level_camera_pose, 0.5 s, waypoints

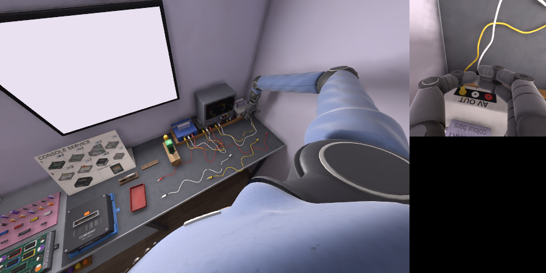R 392 853 886, 11 98 14, -86 17 -48, 2, tips 0 -14 159, 15 9 161, -15 12 161. Base. Head -29 52. Camera 926, 0 79 61, 100 0 0
R598713472511598514414517452002t500500500i500500500m500500500 B500500500 E500500

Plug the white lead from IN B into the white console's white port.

R598714473511598516414518453000t500517488i500486491m500484490 E499500
